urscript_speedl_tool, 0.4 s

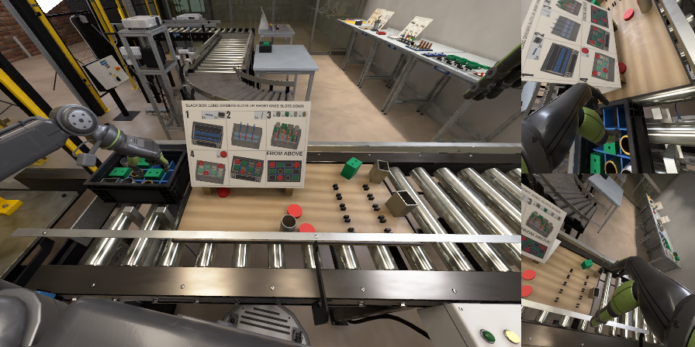R 356 121 245, 0 100 0, 18 0 98, 96, tips 15 -12 123, 21 106 124, 4 106 125, -13 107 122, -28 104 102. L -350 410 393, -19 98 8, -91 -14 -40, 37, tips 15 -11 124, 15 -82 126, 6 -44 74, -10 -40 66, -22 -39 60. Base. Head 10 47. Camera 557, 0 73 68, 100 0 0

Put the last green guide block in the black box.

speedl(in_tool([-0.001, 0.001, 0.000, 0.00, 0.00, 0.00]), a=5) # right
rq_move(0) # right
set_thumb([0.000, 0.000, 0.000]) # right
set_index([0.000, 0.000, 0.000]) # right
set_middle([0.000, 0.000, 0.000]) # right
set_ring([0.000, 0.000, 0.000]) # right
set_little([0.000, 0.000, 0.000]) # right
speedl(in_tool([0.135, -0.040, -0.055, -0.28, 0.21, -0.58]), a=5) # left
rq_move(157) # left
set_thumb([0.000, 0.000, 0.000]) # left
set_index([0.000, 0.000, 0.000]) # left
set_middle([0.000, 0.000, 0.000]) # left
set_ring([0.000, 0.000, 0.000]) # left
set_little([0.000, 0.000, 0.000]) # left
set_base([0.000, 0.000, 0.000])
set_head([0.00, 0.00])
